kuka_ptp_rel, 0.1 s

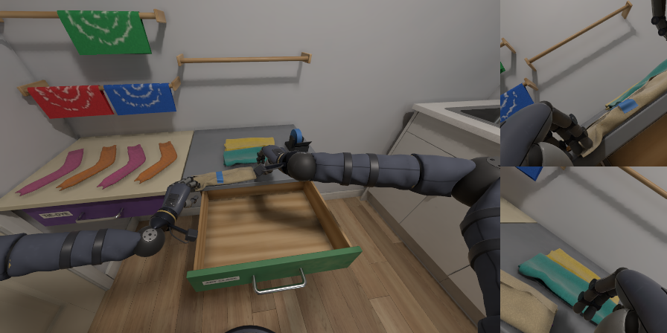R joints 95 38 -102 111 28 -51 86, 614 -48 867, 38 22 -90, 87 24 42, 26, tips 15 26 124, 24 67 125, 6 67 126, -10 40 66, -21 39 59. L joints 73 63 -110 125 -38 -59 118, 553 198 798, 74 -17 -65, -65 8 -76, 25, tips 15 -26 124, 21 -66 126, 4 -67 125, -12 -63 122, -28 -68 110. Torso joints 533. Base. Head 0 39. Camera 136 0 1255, 78 0 -63, 0 -100 0

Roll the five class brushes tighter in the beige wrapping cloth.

L: PTP_REL {A1 -0.11, A2 -0.19, A3 0.11, A4 -0.06, A5 -0.11, A6 -0.21, A7 0.14}
L: GRIP(17.6)
L: SET_thumb({thumb_x 0.8, thumb_y -2.7, thumb_z 0.0})
L: SET_index({index_x 0.0, index_y 1.9, index_z -0.9})
L: SET_little({little_x 0.9, little_y 1.9, little_z 0.0})
